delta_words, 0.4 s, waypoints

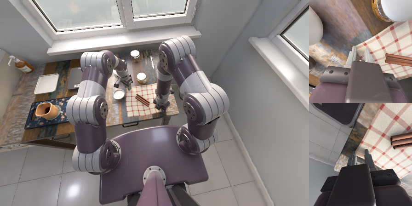R 44 731 322, 1 100 1, -80 0 60, 26. L -201 722 497, -1 100 0, 80 1 -60, 26. Base. Camera 1504, 0 89 45, 100 0 0

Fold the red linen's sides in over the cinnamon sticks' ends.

R left 2 down 8 away 2 tipaway 0 close 10 L down 12 tipaway 0 B500500500
